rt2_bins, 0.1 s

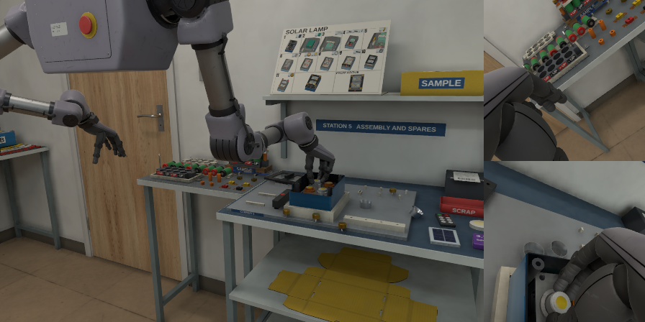R 568 -303 91, 0 4 -100, 88 -48 -2, 21, tips 14 26 124, 22 62 125, 5 62 125, -12 43 55, -28 40 51. L 275 360 178, 0 0 -100, -100 0 0, 96, tips 15 12 123, 26 -105 124, 5 -106 125, -16 -106 122, -40 -102 103. Base. Camera -596 -663 451, 85 47 -23, 48 -88 -3

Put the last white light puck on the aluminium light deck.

0 128 128 128 128 128 128 192 128 126 128 128 129 128 128 130 128 128 128 128 128 128 128 128 128 128 128 128 128 0 128 128 128 128 128 128 128 128 128 128 128 128 128 128 128 128 128 128
